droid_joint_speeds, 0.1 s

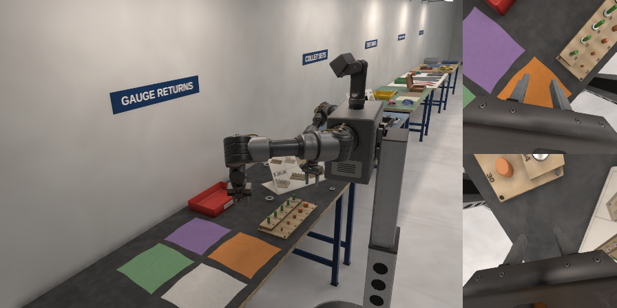R joints 76 53 -119 128 -61 -30 84, 318 -332 99, 0 0 -100, 96 -26 0, 55. L joints 99 44 -123 112 -43 -2 85, 503 233 213, 12 -33 -94, -94 -35 0, 42. Torso joints 925. Base. Camera -165 1491 985, 46 -82 -34, -88 -47 -5

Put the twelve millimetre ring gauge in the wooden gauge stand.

[-0.14, 0.59, -0.08, -0.03, 0.32, -0.08, -0.82, 0.50, -0.01, 0.01, 0.00, -0.01, 0.01, 0.00, -0.02, 0.62, 0.004, 0.000, 0.000, 0.00]
